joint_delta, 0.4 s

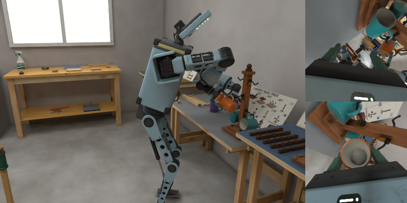R joints 121 -7 -130 123 49 -97 41, 409 -44 227, 80 -22 -56, 60 25 76, 78. L joints 76 43 -84 67 139 -77 9, 457 199 131, -34 -80 -49, 27 -58 77, 90. Torso joints 475. Base. Camera 221 -1629 706, -19 94 -29, 98 20 0

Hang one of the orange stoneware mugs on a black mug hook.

R484458497417538456484490 L500500500500500500500500 B500500500
